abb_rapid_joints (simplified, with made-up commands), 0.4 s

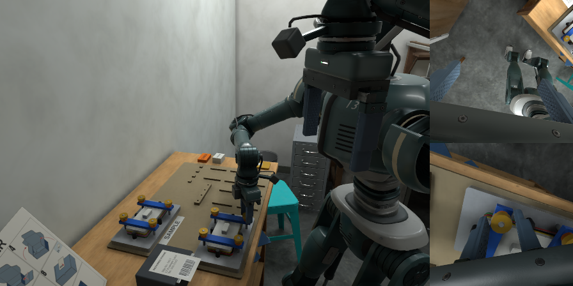R joints 53 36 -78 121 -121 95 77, 328 -103 76, 0 0 -100, -7 100 0, 35. L joints 151 60 -110 104 -52 115 -133, 331 301 495, 0 0 -100, 0 -100 0, 110. Torso joints 464. Base. Camera 549 628 649, -16 -91 -39, -98 18 -3
T_ROB_R: MoveAbsJ [53.1,36.2,-78.2,121.5,-120.8,95.5,76.7], v10, fine, tool0;
T_ROB_R: g_MoveTo 35.3;
T_ROB_L: MoveAbsJ [151.3,59.9,-110.5,104.3,-51.9,114.6,-132.5], v10, fine, tool0;
T_ROB_L: g_MoveTo 110.0;
Set_torso [464.1];
Set_base [0.0,0.0,0.0];

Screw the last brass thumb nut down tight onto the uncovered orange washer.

T_ROB_R: MoveAbsJ [59.4,36.8,-84.9,121.3,-117.8,90.9,30.7], v80, fine, tool0;
Set_base [-0.1,0.0,0.0];
